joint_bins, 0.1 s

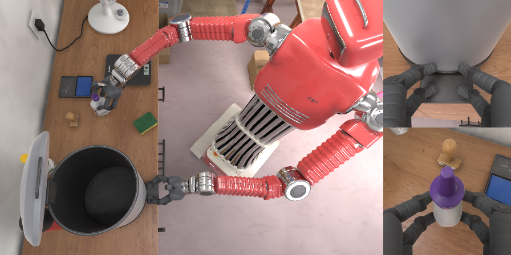R joints 25 58 -11 92 -138 69 -61, 595 -574 86, 58 -21 -78, -34 -94 0, 34, tips 18 -25 147, 18 26 147, -18 24 147, -18 -23 146. L joints 57 0 -62 61 -146 36 -76, 702 -154 43, 62 -56 -55, -67 -74 0, 30, tips 18 23 147, 18 -23 147, -18 -23 147, -18 22 147. Torso joints 414. Camera 731 -63 1065, -31 -15 -94, -67 73 11

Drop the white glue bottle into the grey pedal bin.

129 130 129 130 130 130 128 39 128 128 128 128 128 128 128 128 128 128 128 128 128 128 128 128 128 128 128 61 128 128 128 128 128 128 128 128 128 128 128 128 128
